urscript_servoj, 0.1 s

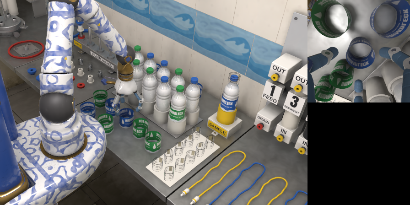R joints -49 31 -44 130 38 34 -30, 391 64 94, -2 -1 -100, 99 10 -2, 83, tips 0 -50 147, 43 25 146, -43 24 146. Torso joints 582. Base. Camera -342 -814 1027, 56 55 -62, 72 -69 4
servoj([-0.8594, 0.5376, -0.7656, 2.2669, 0.6712, 0.5998, -0.5205])
rq_move(106)
set_thumb([0.000, -0.050, 0.147])
set_index([0.043, 0.025, 0.146])
set_middle([-0.043, 0.024, 0.146])
set_torso([0.582])
set_base([0.000, 0.000, 0.0000])

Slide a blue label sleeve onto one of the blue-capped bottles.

servoj([-0.8141, 0.5585, -0.7130, 2.2775, 0.7218, 0.5544, -0.5663])
rq_move(105)
set_middle([-0.043, 0.025, 0.146])
set_base([0.000, 0.000, -0.0001])
